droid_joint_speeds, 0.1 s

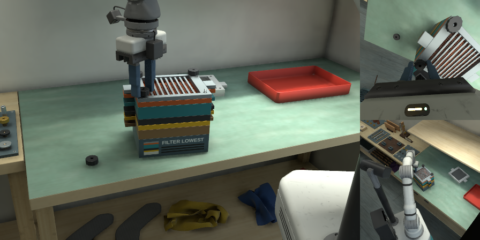R joints -67 26 93 0 61 -167, 271 509 974, -1 -1 -100, 81 -58 0, 35. Torso joints 435. Camera -539 426 1302, 90 0 -45, 1 -100 3

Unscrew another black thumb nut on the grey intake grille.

[0.01, 0.00, 0.01, 0.02, -0.02, 1.97, 0.68, 0.000]
